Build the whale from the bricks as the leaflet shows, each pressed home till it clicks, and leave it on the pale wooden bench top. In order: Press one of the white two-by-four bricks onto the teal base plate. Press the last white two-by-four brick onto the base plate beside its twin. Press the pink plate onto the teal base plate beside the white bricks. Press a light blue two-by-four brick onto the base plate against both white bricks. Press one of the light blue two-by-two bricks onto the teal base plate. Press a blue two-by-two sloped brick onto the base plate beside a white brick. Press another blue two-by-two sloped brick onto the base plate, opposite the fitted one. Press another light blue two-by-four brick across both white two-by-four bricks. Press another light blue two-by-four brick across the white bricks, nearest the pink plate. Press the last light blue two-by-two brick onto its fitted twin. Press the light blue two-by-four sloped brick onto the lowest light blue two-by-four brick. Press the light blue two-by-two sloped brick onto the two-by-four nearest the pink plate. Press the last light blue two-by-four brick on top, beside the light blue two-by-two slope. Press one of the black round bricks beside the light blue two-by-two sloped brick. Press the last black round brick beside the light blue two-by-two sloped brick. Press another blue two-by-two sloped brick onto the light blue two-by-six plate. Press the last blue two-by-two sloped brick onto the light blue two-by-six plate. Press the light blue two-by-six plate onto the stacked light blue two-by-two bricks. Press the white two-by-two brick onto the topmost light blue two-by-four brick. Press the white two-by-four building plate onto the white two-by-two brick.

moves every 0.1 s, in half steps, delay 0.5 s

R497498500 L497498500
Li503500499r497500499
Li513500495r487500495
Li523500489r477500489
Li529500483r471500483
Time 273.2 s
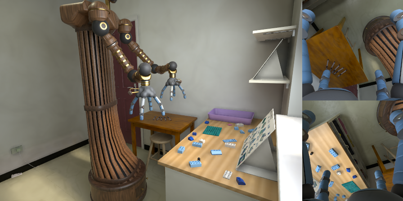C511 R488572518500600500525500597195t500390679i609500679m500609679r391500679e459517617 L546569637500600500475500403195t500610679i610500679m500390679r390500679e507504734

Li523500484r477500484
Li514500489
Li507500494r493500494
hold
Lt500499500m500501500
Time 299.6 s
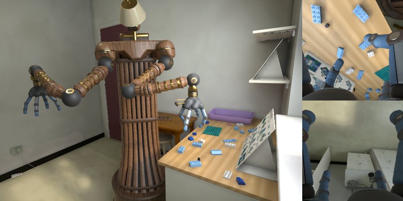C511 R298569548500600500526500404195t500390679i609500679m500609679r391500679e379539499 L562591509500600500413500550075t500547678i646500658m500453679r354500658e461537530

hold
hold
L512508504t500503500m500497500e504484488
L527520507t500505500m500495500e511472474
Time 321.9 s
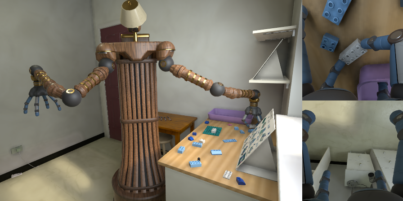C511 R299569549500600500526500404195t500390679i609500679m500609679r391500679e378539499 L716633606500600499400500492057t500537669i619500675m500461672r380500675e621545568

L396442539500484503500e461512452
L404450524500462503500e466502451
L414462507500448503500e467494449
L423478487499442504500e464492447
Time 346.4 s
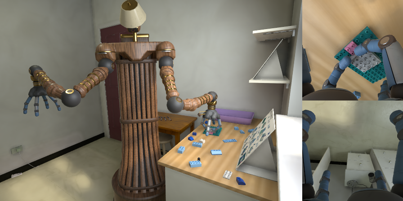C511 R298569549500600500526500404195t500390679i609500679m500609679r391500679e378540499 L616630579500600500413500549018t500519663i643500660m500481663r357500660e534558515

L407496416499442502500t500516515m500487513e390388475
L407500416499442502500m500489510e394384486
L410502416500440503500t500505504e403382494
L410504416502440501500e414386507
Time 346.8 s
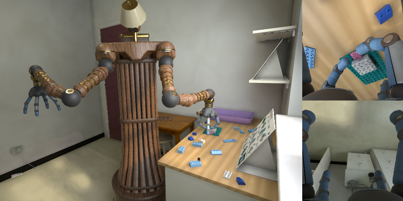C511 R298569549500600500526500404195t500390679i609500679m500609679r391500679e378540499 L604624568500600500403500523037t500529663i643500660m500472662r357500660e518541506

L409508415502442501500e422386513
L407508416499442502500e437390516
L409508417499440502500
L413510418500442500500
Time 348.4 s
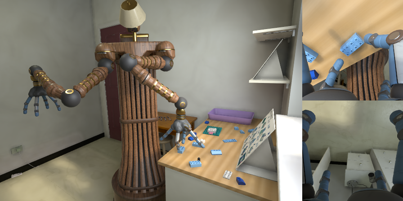C511 R298569549500600500526500404195t500390679i609500679m500609679r391500679e379539499 L544628513500600500454500411076t500548679i643500660m500453679r357500660e464491516

L503526502e487542511
L500520503
L500516503
L503508502
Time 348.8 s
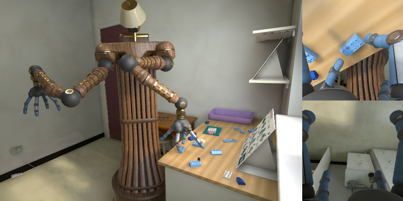C511 R298569549500600500526500404195t500390679i609500679m500609679r391500679e378540499 L544630513500600500454500411076t500548679i643500660m500453679r357500660e463495516

hold
hold
Lt500497498i503500497m500502500r497500497
Lt500495495m500504497
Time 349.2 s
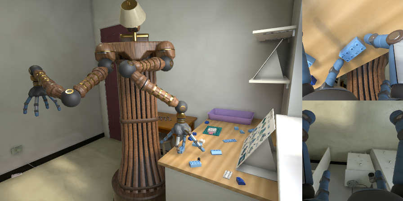C511 R298569549500600500526500404195t500390679i609500679m500609679r391500679e379539499 L544635513500600500454500411076t500548679i643500660m500453679r357500660e462502518

Lt500496496
Lt500494493m500506493r497500497
Lt500495494m500505494
Lt500495494m500505493
Lt500494497m500505499
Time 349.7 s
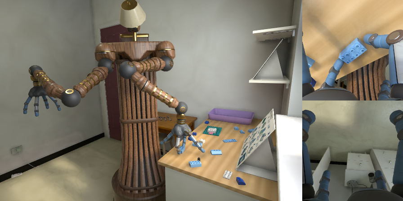C511 R298569549500600500526500404195t500390679i609500679m500609679r391500679e379539499 L544636513500600500454500411069t500544676i642500661m500455677r357500661e462502518

Lt500490496i501500499m500516495r499500499
Lt500483493i497500503m500526490r503500502
Lt500482491i493500505m500530484r506500505
Lt500481490i492500506r507500505
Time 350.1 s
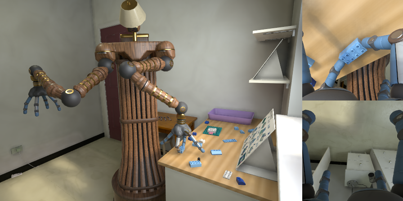C511 R298569549500600500526500404195t500390679i609500679m500609679r391500679e379539499 L544636513500600500454500411060t500539669i642500661m500459670r358500661e462502518

Li492500506r505500503
Li492500505r504500503
Li493500504r507500504
hold
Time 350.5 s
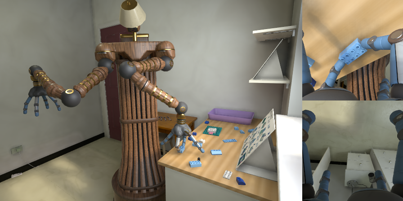C511 R298569549500600500526500404195t500390679i609500679m500609679r391500679e379539499 L544636513500600500454500411057t500538670i638500664m500461672r364500666e462502518

L500498503i494500503r504500502
L500490503i493500504r505500502
L504480505500498500500i493500504r505500503
L514476515500494500500i494500503r506500503
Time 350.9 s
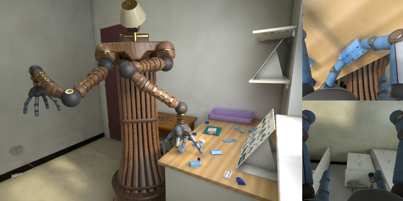C511 R298569549500600500526500404195t500390679i609500679m500609679r391500679e379539499 L544636513500600500454500411057t500538670i628500671m500461671r370500670e462502518

L527476527500488500500r505500503
L546478545500478500500
L561480563500468500500i498500501
L574484578500462500500
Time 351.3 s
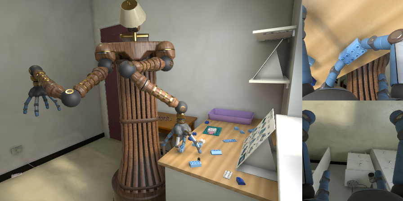C511 R298569549500600500526500404195t500390679i609500679m500609679r391500679e379539499 L544633513500600500455500411057t500538670i621500675m500461671r377500674e462500518

L583488587500458500500
L587490592500456500500
L587492592500456500500
L587494592500456500500e625530459
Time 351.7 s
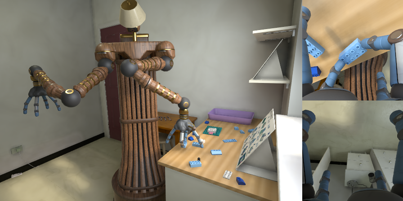C511 R298569549500600500526500404195t500390679i609500679m500609679r391500679e379539499 L553629522500600500470500405057t500538670i617500677m500461671r382500677e468499513

L587496592502456501500e636528465
L587496592502458501500e638532476
L588496590500458500500e643530487
L587498592501456498500
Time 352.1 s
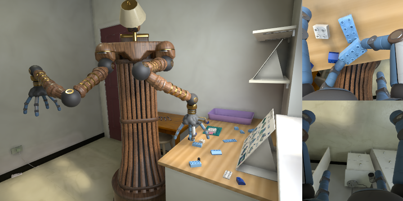C511 R298569549500600500526500404195t500390679i609500679m500609679r391500679e378539499 L572626542500600500502500400057t500538670i616500677m500461671r382500677e490506503

L587500592501456498500
L585500591501456498500
L585500591501456498500
L585502591500456500500
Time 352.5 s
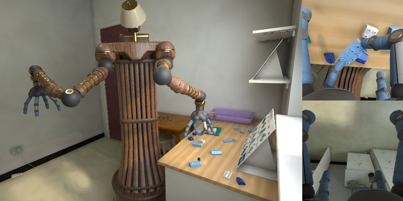C511 R298569548500600500526500404195t500390679i609500679m500609679r391500679e378539499 L593625564500600500539500408057t500538670i616500677m500461671r382500677e523513497

L583504587500458500500
L573506577501464498500
L558506564501472498500
L538506542501480498500
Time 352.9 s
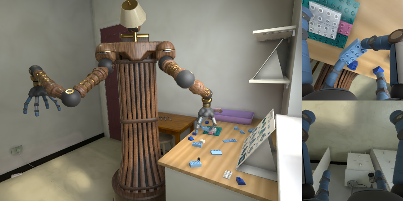C511 R298569549500600500526500404195t500390679i609500679m500609679r391500679e378539499 L610625581500600500565500424057t500538670i616500677m500461671r382500677e556519501

L522508524501488498500
L510504510
L502500504
L500500503500500497500
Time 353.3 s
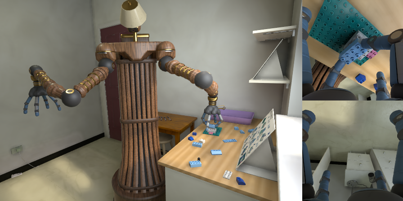C511 R298569549500600500526500404195t500390679i609500679m500609679r391500679e378539499 L626627598499600500583501445057t500538670i616500677m500461671r382500677e581522512

hold
hold
L498502499
L498508499499498502500e503494500
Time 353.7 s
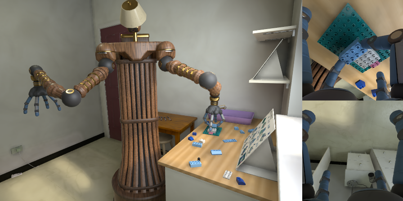C511 R298569549500600500526500404195t500390679i609500679m500609679r391500679e378539499 L629628601500600500586500449057t500538670i616500677m500461671r382500677e585523514

L498518499
L500526497
L500522497
L499512502
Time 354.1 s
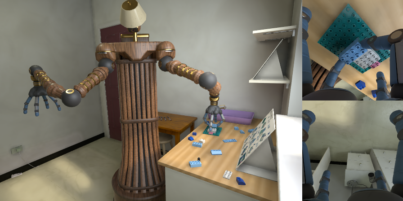C511 R298569549500600500526500404195t500390679i609500679m500609679r391500679e378539499 L629628601501600500586500450057t500538670i616500677m500461671r382500677e585523514

L499508502
L499506502
L500508500
L500512500
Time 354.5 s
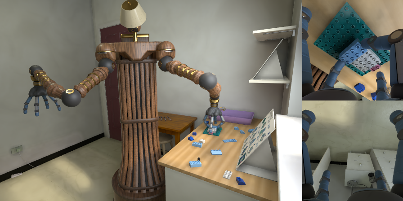C511 R298569549500600500526500404195t500390679i609500679m500609679r391500679e378539499 L629633600500600500587500450057t500538670i616500677m500461671r382500677e585524515

L499514502
L499518502
L500522500i499500500r499500499
L502522501
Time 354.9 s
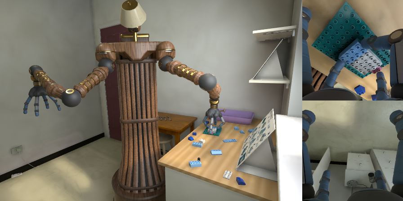C511 R298569549500600500526500404195t500390679i609500679m500609679r391500679e378539499 L629634600500600500587500450057t500538670i616500677m500461671r382500677e585525515

L499520502
L499520502m500528487r503500501
hold
hold
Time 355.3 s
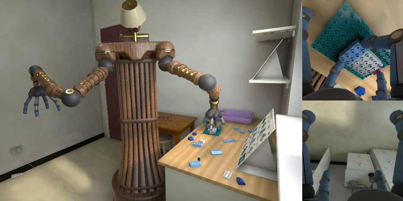C511 R298569549500600500526500404195t500390679i609500679m500609679r391500679e378539499 L629636600500600500587500450057t500537669i615500677m500461670r380500676e585526516

L499510502t500486493m500521491
L499504502t500495498m500508498r501500500
L502500501t500500501m500500501r499500500
L502496501m500499502
L499494502t500501503m500499503
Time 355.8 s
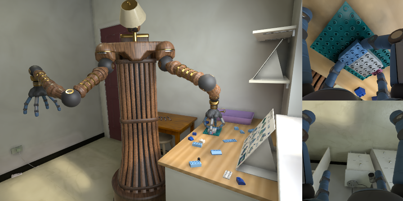C511 R298569549500600500526500404195t500390679i609500679m500609679r391500679e378540499 L629636600500600500587500450057t500538669i615500677m500462669r381500675e585526516

L499490502m500499504r501500500
L500484503t500504507i506500497m500496507r496500498
L502478501t500507507i517500491m500494507r485500491
L504474501t500505505i520500488m500497504r483500490
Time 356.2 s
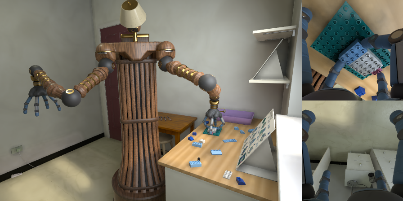C511 R298569548500600500526500404195t500390679i609500679m500609679r391500679e378540499 L629635600500600500587500450061t500540671i615500677m500459671r380500675e585526515

L510472500i519500488r484500489
L520478497i515500489m500501499r487500490
L526482494i510500492
L523488495i507500495r494500495
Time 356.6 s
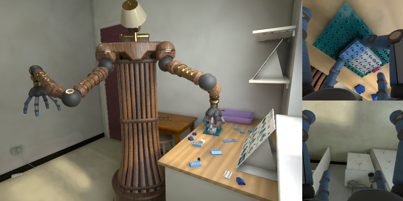C511 R298569549500600500526500404195t500390679i609500679m500609679r391500679e378539499 L629632600500600500587500450070t500544677i621500675m500455678r375500673e585524515

L515494496i504500497
L507496500
L502498501r499500499
Le500492497
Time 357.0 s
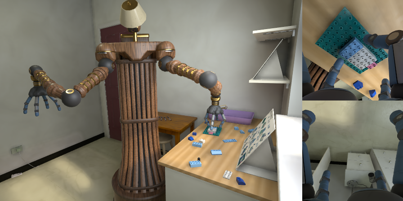C511 R298569549500600500526500404195t500390679i609500679m500609679r391500679e378539499 L633627599500600500587500450072t500546679i642500661m500454679r357500660e586521514

hold
hold
hold
hold
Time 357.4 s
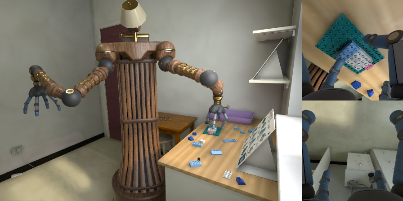C511 R298569549500600500526500404195t500390679i609500679m500609679r391500679e378539499 L635626598500600500587500450072t500546679i646500658m500454679r355500658e587520515

Lt500503501m500496501
Lt500518505m500481505
Lt500538505m500459505
Lt500552500m500447500
Lt500544495m500455495
Lt500526495m500472494
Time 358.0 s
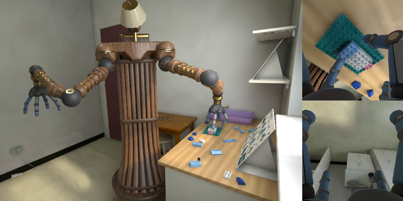C511 R298569549500600500526500404195t500390679i609500679m500609679r391500679e378539499 L635626598500600500587500450076t500548680i646500658m500452679r354500658e587519515

hold
Lt500504499
hold
hold
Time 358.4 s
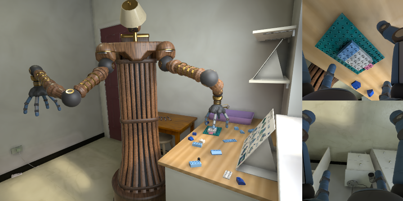C511 R298569549500600500526500404195t500390679i609500679m500609679r391500679e378539499 L635626598500600500587500450186t500603681i646500658m500398681r354500658e587519515

hold
Le484522496
Le468550497
Le461564499
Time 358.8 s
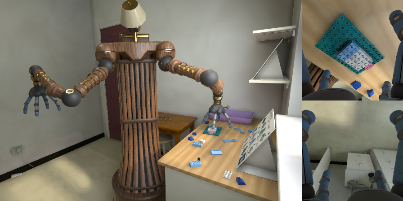C511 R298569549500600500526500404195t500390679i609500679m500609679r391500679e378539499 L635626598500600500587500450195t500609679i646500658m500390679r354500658e587519515

Le461560499
Le463560503
Le463560508
Le465560512
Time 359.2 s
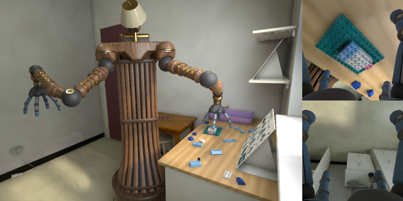C511 R298569549500600500526500404195t500390679i609500679m500609679r391500679e378539499 L635626598500600500587500450195t500610679i646500658m500390679r354500658e584524514

Le465558514
Le466558517
Le466558520
Le468556521
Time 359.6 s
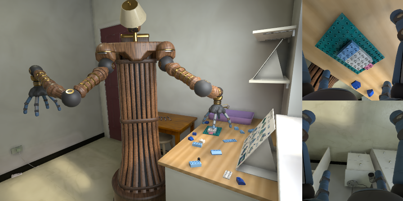C511 R298569549500600500526500404195t500390679i609500679m500609679r391500679e378539499 L635626598500600500587500450195t500610679i646500658m500390679r354500658e576538515

Le468556524
Le469554527
Le471552531
Le471552533
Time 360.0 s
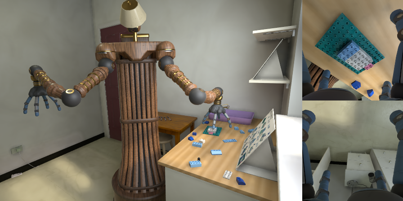C511 R298569549500600500526500404195t500390679i609500679m500609679r391500679e378539499 L635626598500600500587500450195t500610679i646500658m500390679r354500658e569551519

Le472550536
Le476540530
hold
hold
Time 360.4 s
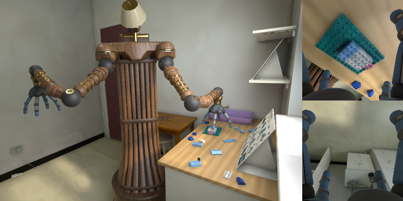C511 R298569549500600500526500404195t500390679i609500679m500609679r391500679e378539499 L635626598500600500587500450195t500610679i646500658m500390679r354500658e562563525

hold
L503500502t500497500m500502500
L509498501500502500500t500492500m500508500e513484489
L514498501500504500500t500487500m500513500e522476484
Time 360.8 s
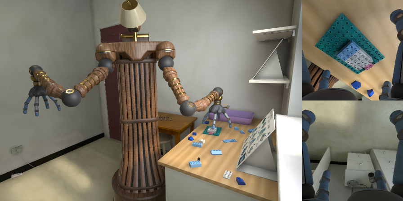C511 R298569549500600500526500404195t500390679i609500679m500609679r391500679e378539499 L635626598500600500587500450195t500610679i646500658m500390679r354500658e558571531

L522498501500504500500t500489500m500512500e524478488
L527496500500506500500t500492500m500512500e521488498
L532496501500506500500t500495500m500512500
L534496500500508500500t500495500m500512500
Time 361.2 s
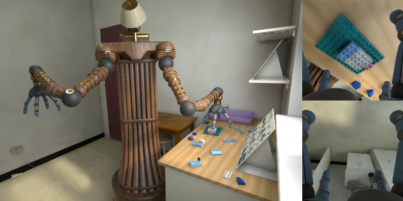C511 R298569549500600500526500404195t500390679i609500679m500609679r391500679e378539499 L636626598500600500586500450189t500604679i646500658m500396679r354500658e560570531

L534496500500508500500t500494500m500512500
L534496500500506500500t500493500m500512500
L534496500500506497500t500492500m500512500
L534496500500508497500t500492500m500512500
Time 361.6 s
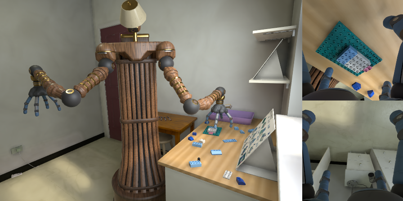C511 R298569549500600500526500404195t500390679i609500679m500609679r391500679e378539499 L641625598499600500584500446165t500594679i646500658m500409679r354500658e565567530

L533496499500508500500t500492500m500512500
L534496500500508500500t500492500m500512500
L534496500498508499500t500491500m500512500
L534494500500506497500t500491500m500512500
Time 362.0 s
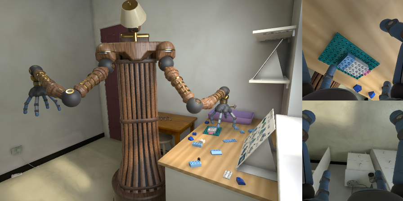C511 R298569549500600500526500404195t500390679i609500679m500609679r391500679e378539499 L649624597500600500581500442142t500586679i646500658m500424679r354500658e571566532

L532494501501506498500t500490500m500512500
L532496501500508500500t500489500m500512500
L533496499498508499500t500488500m500512500
L534494500500506497500t500488500m500512500
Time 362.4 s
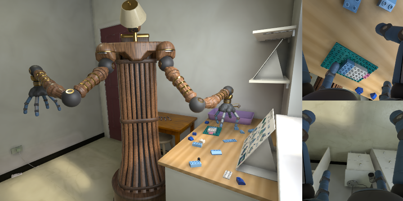C511 R298569549500600500526500404195t500390679i609500679m500609679r391500679e378539499 L657624597499600500577500437118t500575679i646500658m500438679r354500658e576565534

L534496500501506498500t500487500m500512500
L533496499500508500500t500487500m500512500
L533494499498508499500t500487500m500506500
L533496502498508499500t500487500m500506500
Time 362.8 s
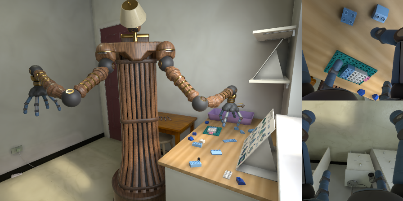C511 R298569549500600500526500404195t500390679i609500679m500609679r391500679e378539499 L665623596499600500573500432087t500560679i646500658m500454679r354500658e582564537

L533496502500508500500t500487500
L532496501501506498500t500497499m500505499
L533496499500506497500t500491496i497500502m500516494r504500504
L533498499498508499500t500496500i500500499m500501500r500500499
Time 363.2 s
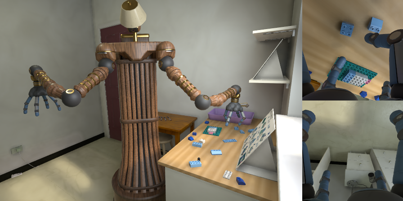C511 R298569549500600500526500404195t500390679i609500679m500609679r391500679e378539499 L673622596500600500569500428059t500544679i646500658m500465679r354500658e587562539

L534498500500508500500t500493498i499500500m500507497r502500502
L534500500501508498500t500503502i503500498m500492503r498500498
L532502501500506497500t500501501
L533502499498506499500
